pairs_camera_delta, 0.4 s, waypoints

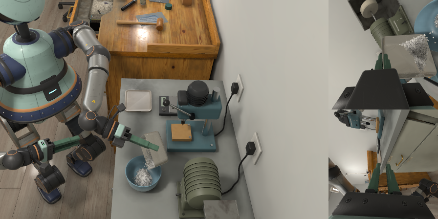R -341 121 1232, 79 -24 57, -23 74 63, 16. L -32 126 1047, 90 40 15, -27 27 92, 2. Camera 1075, 7 -67 -74

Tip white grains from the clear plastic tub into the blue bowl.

R: position x=+0 y=+0 z=+0 | L: position x=+0 y=+0 z=+0 rotation rx=+0.0 ry=+0.0 rz=-0.1 grip=-2
